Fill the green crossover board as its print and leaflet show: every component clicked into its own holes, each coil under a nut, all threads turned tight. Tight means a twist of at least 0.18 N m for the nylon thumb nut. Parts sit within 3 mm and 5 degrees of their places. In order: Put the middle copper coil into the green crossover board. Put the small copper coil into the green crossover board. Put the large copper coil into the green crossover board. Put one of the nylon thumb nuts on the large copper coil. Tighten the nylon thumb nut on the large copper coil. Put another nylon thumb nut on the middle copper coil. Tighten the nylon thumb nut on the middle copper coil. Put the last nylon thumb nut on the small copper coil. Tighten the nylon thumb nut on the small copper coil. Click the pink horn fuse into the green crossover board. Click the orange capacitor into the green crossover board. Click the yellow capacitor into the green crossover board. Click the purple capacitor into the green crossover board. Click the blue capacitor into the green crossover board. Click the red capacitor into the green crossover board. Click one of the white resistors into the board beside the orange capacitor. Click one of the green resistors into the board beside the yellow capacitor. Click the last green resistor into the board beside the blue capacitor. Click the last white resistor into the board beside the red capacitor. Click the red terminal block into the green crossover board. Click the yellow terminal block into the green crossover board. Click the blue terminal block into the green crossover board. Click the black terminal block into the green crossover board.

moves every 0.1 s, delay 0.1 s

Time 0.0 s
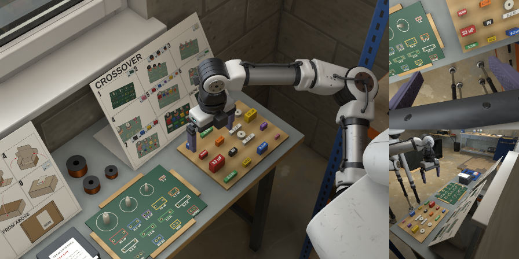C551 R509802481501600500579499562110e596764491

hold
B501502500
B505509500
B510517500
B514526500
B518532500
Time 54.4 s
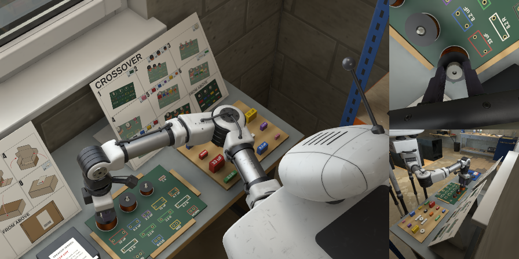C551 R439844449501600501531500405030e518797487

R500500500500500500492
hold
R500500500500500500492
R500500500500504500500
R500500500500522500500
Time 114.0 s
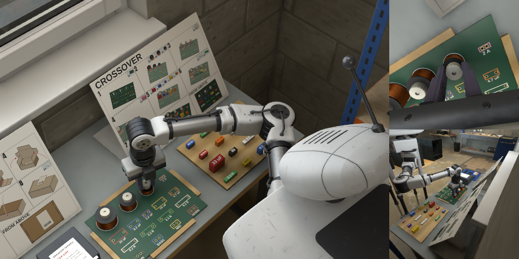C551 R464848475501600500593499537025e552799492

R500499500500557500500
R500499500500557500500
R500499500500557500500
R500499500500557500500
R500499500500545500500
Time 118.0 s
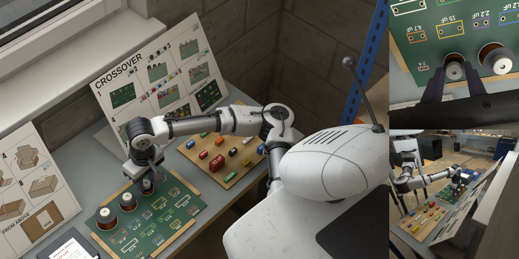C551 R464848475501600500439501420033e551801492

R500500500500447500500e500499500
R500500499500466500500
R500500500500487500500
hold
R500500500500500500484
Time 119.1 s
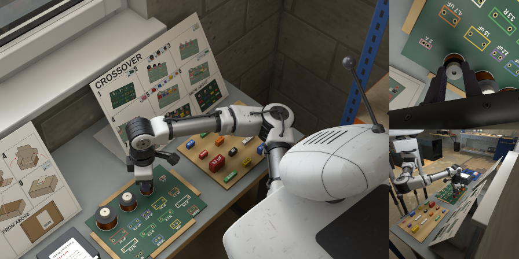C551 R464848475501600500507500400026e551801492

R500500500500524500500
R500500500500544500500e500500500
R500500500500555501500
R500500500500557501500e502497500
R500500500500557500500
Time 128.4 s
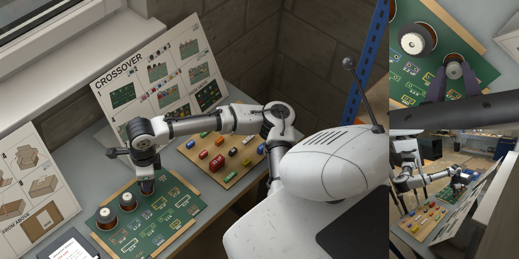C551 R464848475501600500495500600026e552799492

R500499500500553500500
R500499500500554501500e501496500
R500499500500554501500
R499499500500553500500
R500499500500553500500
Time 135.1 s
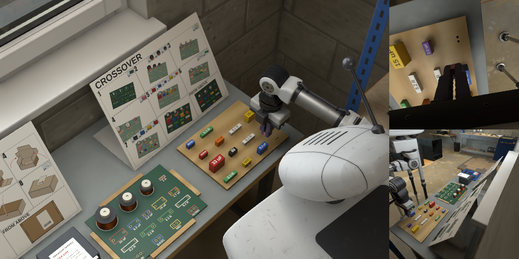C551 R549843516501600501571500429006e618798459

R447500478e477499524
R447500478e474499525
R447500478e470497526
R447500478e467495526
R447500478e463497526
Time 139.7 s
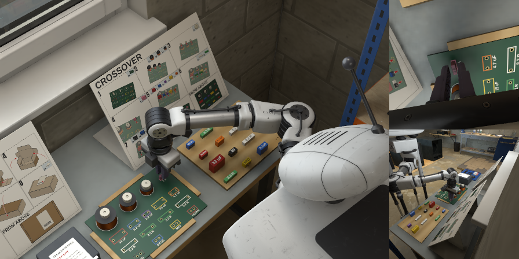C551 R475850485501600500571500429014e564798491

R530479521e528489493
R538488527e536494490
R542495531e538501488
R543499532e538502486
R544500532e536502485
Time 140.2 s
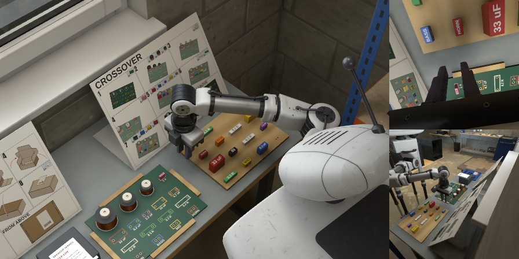C551 R491841497501600500571500429023e579794487

R544501532e532502485
R541501530
R535503525
R526504519
R516507512
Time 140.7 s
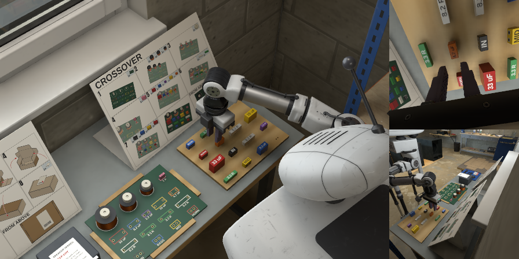C551 R514842514500600500571500429023e595796480

R508509506
R502508502
R500505500
hold
hold
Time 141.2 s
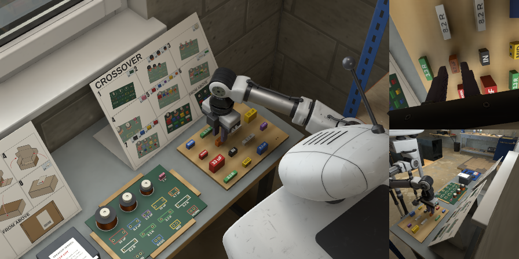C551 R517845516501600500571499429023e597798478

hold
R500506500
R500513500
R501516500e503505500
R501513500
R500507500
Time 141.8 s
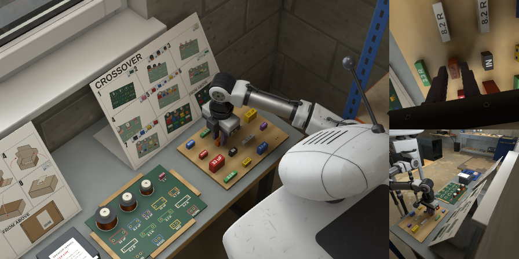C551 R517850516501600500571499429023e598800478

hold
hold
R500500500500500500477
hold
hold
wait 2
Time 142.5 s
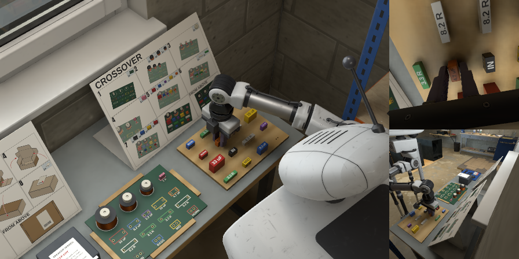C551 R517851516501600500571499429020e598801478

hold
R500499500
R499491499
R497484496
R489482486
R480484475
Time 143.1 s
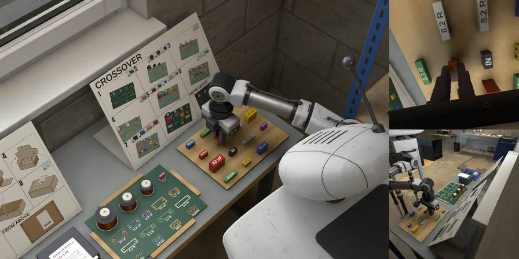C551 R516848515501600500571499429013e597799478

R473490466
R469495461
R468499459e482493510
R468500459e478492511
R468500459e474496512
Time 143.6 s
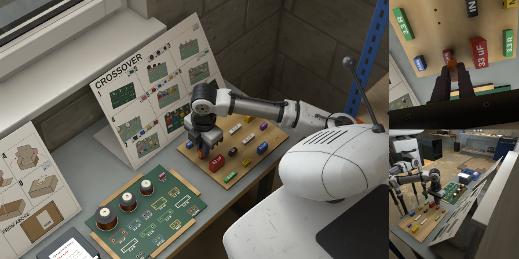C551 R503843498501600500571500429013e590797482

R468500460e473497512
R471501463
R475502468
R480504476
R486506483
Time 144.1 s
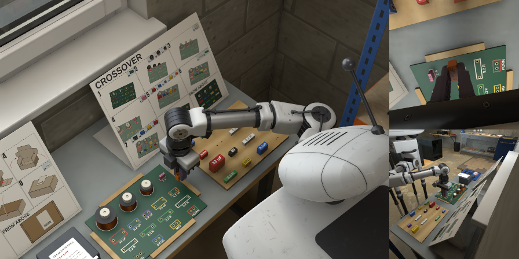C551 R487844478501600500571499429013e575795488

R493510492
R498514498
R500512500
R500507500
R500503500
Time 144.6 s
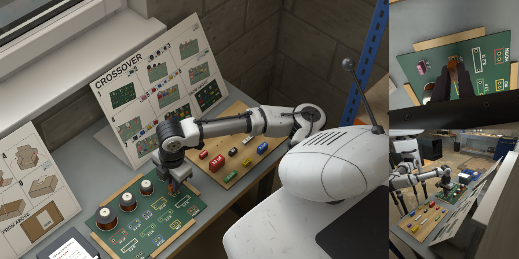C551 R484849474501600500571499429013e571798490

hold
hold
hold
R500502500
R500503499500501500500
R501505499
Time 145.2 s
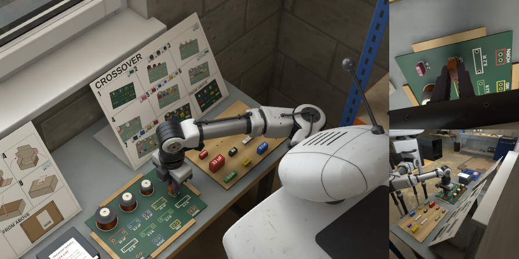C551 R483850473501600500571499429013e571798490

R501506500
R500509500e501500501
R500511500
R500512500
R500514500
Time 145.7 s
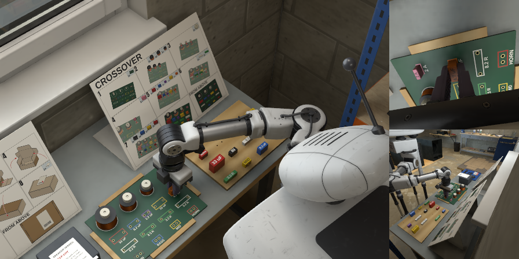C551 R484852473501600500570500429013e571799490

R500511500
R500508500
R501503500
R501499500
R500498500
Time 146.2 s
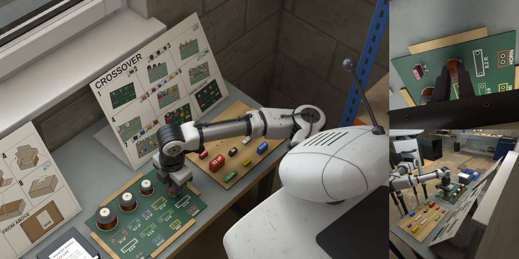C551 R484852473501600500570500429013e571799489

hold
hold
R500498500500500500510
R501498500500500500508
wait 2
R500498500
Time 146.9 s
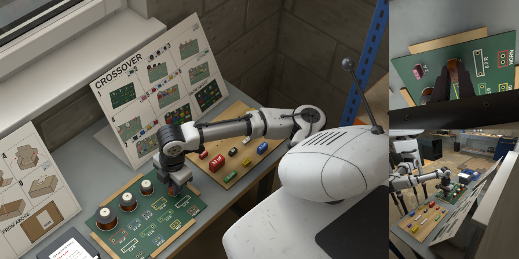C551 R484852473501600500570500429020e572799489

hold
R500494501500500500507
R502484502
R507475508
R515472517
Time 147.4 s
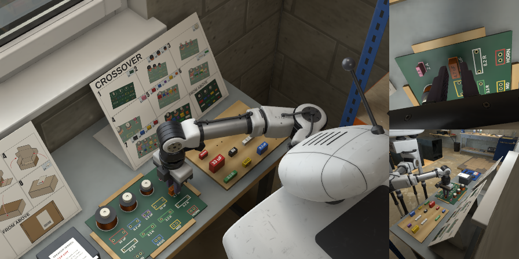C551 R484848474501600500570500429021e572797489

R524477528e526489491
R531487536e533494488
R535495540
R536500542
R536501542
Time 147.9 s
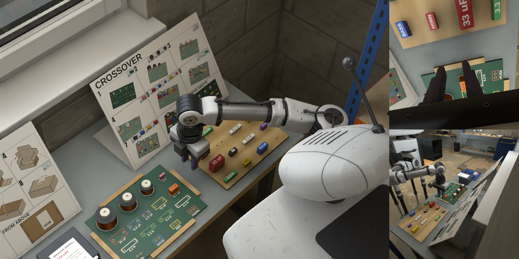C551 R497839489500600500570500429028e586794484

R536500542e524503487
R536500542e520499488
R536500541e518501489
R536500541e514502491
R536501542
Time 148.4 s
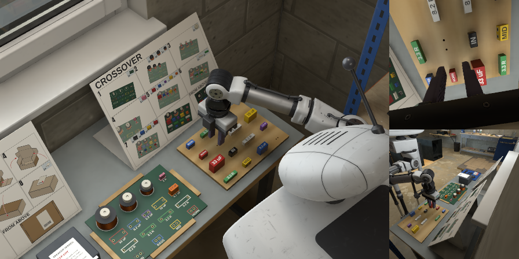C551 R516839511500600500570499429028e598796478

R536502542e508499494
R536500542e505496496
R534500538e504498497
R529500533e500498500
R522504526
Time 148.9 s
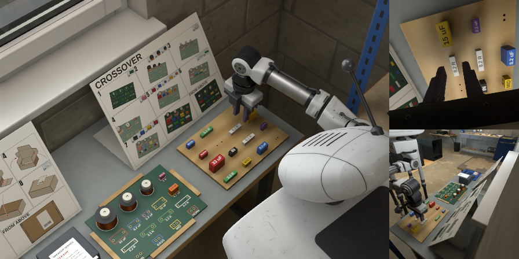C551 R535839532500600499570499429028e602796475

R513508517
R506508508
R502508502
R501505501
hold
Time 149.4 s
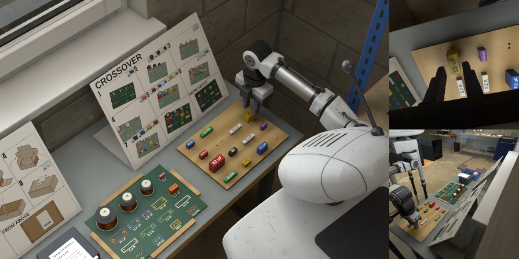C551 R541842540500600500570500429028e602797475

R500501500
hold
hold
R500506500500499500500
R500513500
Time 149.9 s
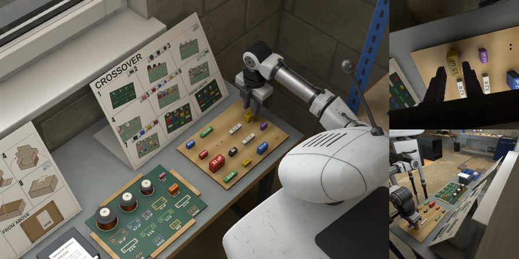C551 R542843541500600500570500429028e602798475

R500515500
R499513500
R500508500
hold
R500500499
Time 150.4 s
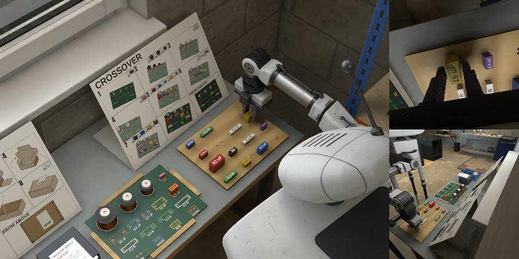C551 R541849541500600500571500429028e602801475

R500500499500500500472
R500500500
hold
hold
hold
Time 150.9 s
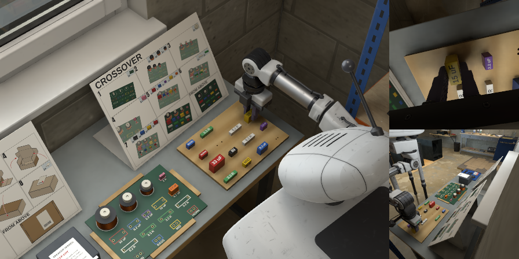C551 R541849540500600500571500429021e602801475

hold
R500498500
R498490498
R495482494
R484480482
R473484470e501490499
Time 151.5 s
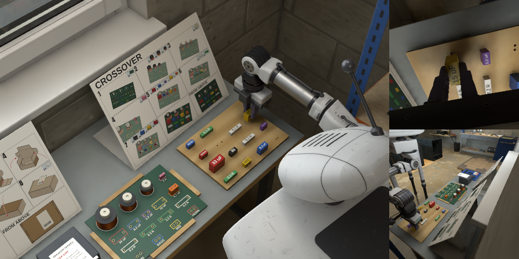C551 R540846539500600500571500429018e602800475

R466491462e497492502
R463497459e494497504
R461500457e493500505
R461499456e490499507
R462499456e487501509
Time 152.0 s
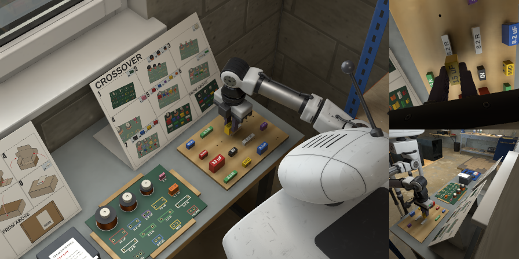C551 R523841520501600501571500429018e600797476

R462501457e482499511
R461500457e478498513
R461500456e474497514
R462499456e472495514
R462501456e470496514
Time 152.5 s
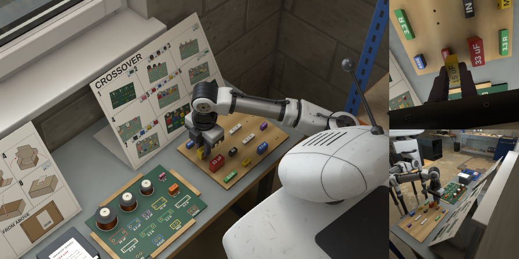C551 R503841497501600501571500429018e590796482

R461499457
R462500457
R463500458
R465502460
R472503468499500500500e465496507
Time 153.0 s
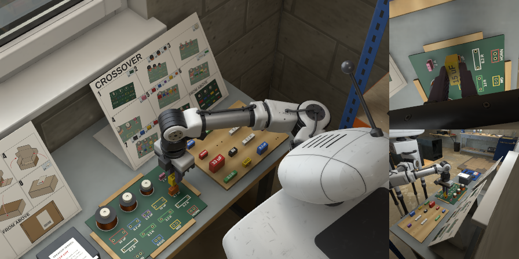C551 R483841474501600501571500429018e570794489

R480505477
R489510488
R496515495
R499513499
R500508500
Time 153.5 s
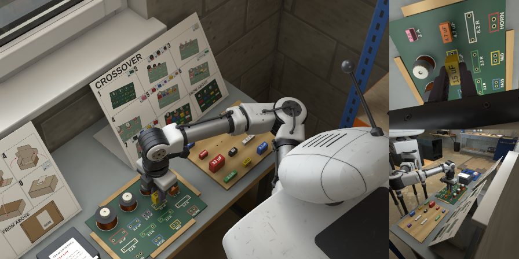C551 R474845464501600500571499429018e558794492

hold
hold
hold
R500502500
R499504500500501500500
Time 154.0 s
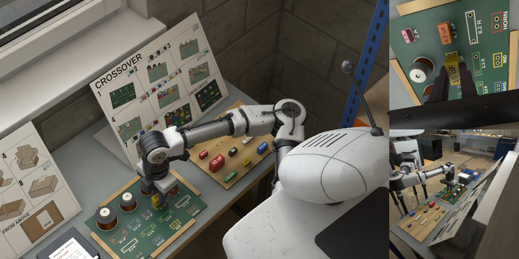C551 R474848463501600500571499429018e558796492

R499506500
R500507500
R500509500
R500510500
R500513501
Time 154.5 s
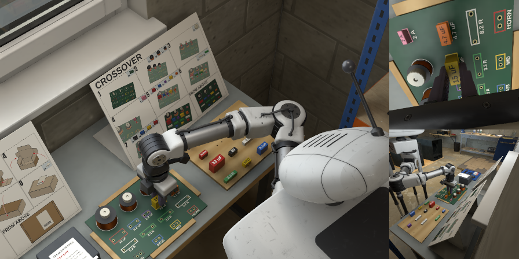C551 R474850463501600500570500429018e558797492

R500515501
R500511500
R500508500
R500503500
R500499500e501497500
